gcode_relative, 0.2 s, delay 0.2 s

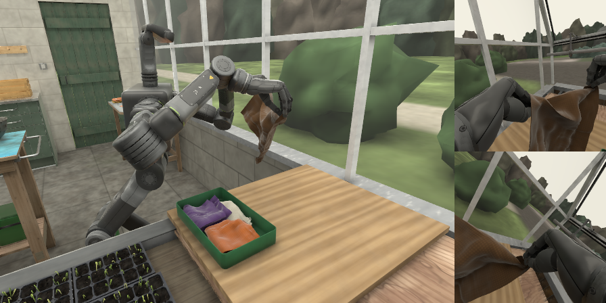R 453 -392 1189, 46 -4 -89, 88 -10 46, 0, tips 13 40 125, 22 50 126, 3 51 125, -12 47 122, -27 49 109. L 458 -152 1191, 26 -66 -70, -87 15 -47, 0, tips 15 -39 125, 21 -49 125, 4 -48 126, -13 -47 122, -28 -49 109. Base. Camera 203 -1177 1379, 9 93 -36, 99 -11 -4

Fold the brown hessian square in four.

T1 G91 G1 X2.9 Y7.5 Z-6.1 A-0.3 B0.5 C2.8 S0.0
T2 G91 G1 X-8.4 Y7.3 Z-6.3 A0.4 B0.4 C3.1 S0.0
